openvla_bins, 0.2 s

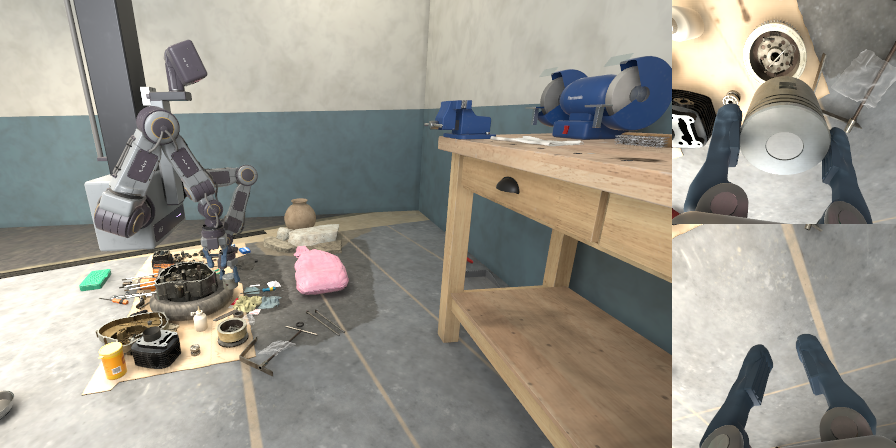R -378 123 1113, 2 96 30, 98 -8 19, 20. L -454 231 1493, 2 96 29, 93 9 -36, 63. Base. Camera 969, -2 -95 -30

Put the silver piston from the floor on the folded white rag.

128 128 128 128 128 128 72 159 101 118 129 149 135 159 128 128 128
